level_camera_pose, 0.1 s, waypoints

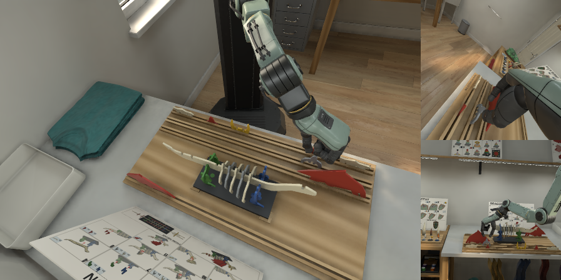R 221 547 286, 1 100 -9, 87 -5 -49, 13, tips 20 33 149, 21 80 151, 8 53 89, -13 49 80. Base. Camera 656, -12 84 53, 99 14 0
R555637321501600491587495451013t500500500i500500500m500500500r500500500 B500500500

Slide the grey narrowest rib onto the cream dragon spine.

R555642321501600491587495451014t500499500 B501500500
